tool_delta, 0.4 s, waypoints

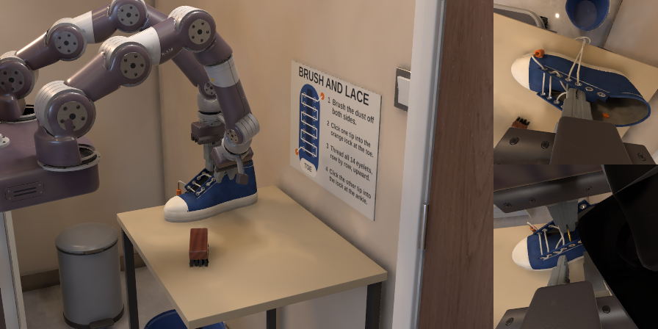R -65 662 1716, -23 76 61, 89 -9 44, 26. L -102 658 1777, -1 100 1, 86 1 51, 2. Base. Camera 782, 0 35 94, 100 1 0

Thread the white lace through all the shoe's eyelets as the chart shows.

R500501499 L495500504500493500498 B500501500
